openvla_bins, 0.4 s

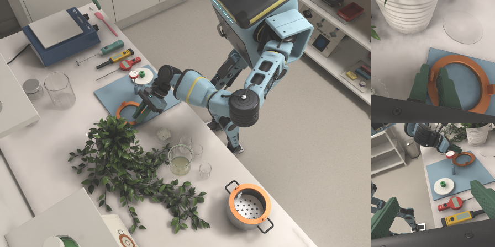R -290 -489 1333, 49 87 -2, -85 47 -25, 110. L -183 -22 1289, -61 73 30, -61 -68 41, 15. Camera 2022, 4 -54 -84

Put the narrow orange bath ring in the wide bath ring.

128 128 128 128 128 128 255 126 132 132 128 128 128 35
